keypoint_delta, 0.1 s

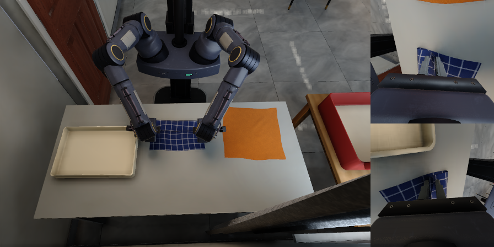R -151 962 499, 0 87 50, 1 -50 87, 16. L 92 961 496, 0 87 49, 0 49 -87, 16. Base. Camera 986, 1 88 48, 100 -1 0

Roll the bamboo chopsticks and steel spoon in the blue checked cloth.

R503480481500518453500508499 L498481481500518453501507499 B500500500
